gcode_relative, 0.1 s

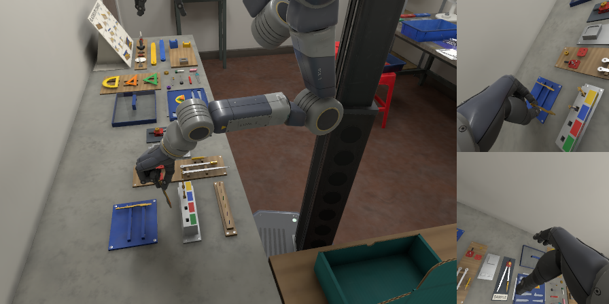R 426 -43 469, 0 0 -100, 100 0 0, 96, tips 15 -12 123, 21 106 124, 4 106 125, -13 107 122, -28 104 102. L 393 288 142, -1 9 -100, -97 26 3, 0, tips 15 -38 124, 16 -53 126, 7 -44 71, -9 -40 62, -21 -39 57. Base. Camera 187 850 700, 5 -78 -62, -100 -7 0

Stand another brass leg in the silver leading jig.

T2 G91 G1 X-8.9 Y-1.2 Z-0.3 A-1.1 B-1.4 C-8.7 S0.0
